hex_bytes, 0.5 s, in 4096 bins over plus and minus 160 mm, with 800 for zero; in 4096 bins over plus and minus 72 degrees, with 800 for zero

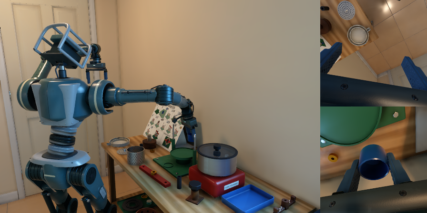R 182 499 1400, 20 98 9, -42 0 91, 47. L -409 179 1573, 0 100 0, -97 0 25, 110. Base. Camera 640, 0 22 98, 100 2 0

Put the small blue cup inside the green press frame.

D026496BD8177FF8A19F6800800800800800800000800800800
